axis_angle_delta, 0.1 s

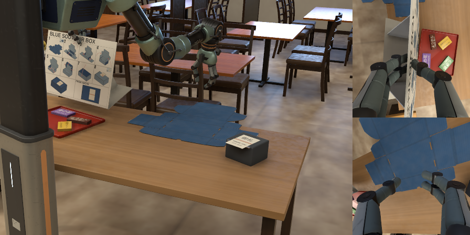R 617 -187 225, 10 20 -97, 2 -98 -20, 40, tips 0 -29 145, 12 28 146, -12 28 146. L 472 422 328, 2 -42 -91, -99 -15 5, 0, tips 0 7 145, 12 -8 146, -12 -7 146. Base. Camera -889 -1275 715, 73 60 -33, 64 -77 3

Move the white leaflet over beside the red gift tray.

right position: 0.0 0.0 0.0; gripper: 4.0; thumb: 0.0 0.0 0.0; index: 0.0 0.0 0.0; middle: 0.0 0.0 0.0
left position: 0.4 3.9 -0.2; rotation: 0.39 0.15 0.91 1.1; thumb: 0.0 -1.4 -0.8; index: 0.0 1.0 -0.4; middle: 0.0 1.2 -0.6
base: 0.0 0.0 0.0
